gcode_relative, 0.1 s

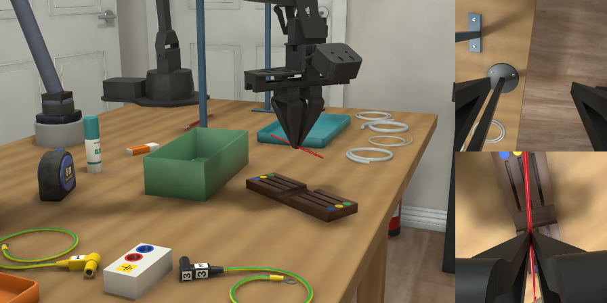R 522 -231 89, 0 -1 -100, 75 66 -1, 2. L 395 471 198, 0 6 -100, 8 99 6, 66. Camera 642 -1017 299, -26 93 -27, 96 27 -2

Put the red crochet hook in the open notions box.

T1 G91 G1 X-12.1 Y4.8 Z9.5 A0.0 B0.0 C-3.9 S0.0
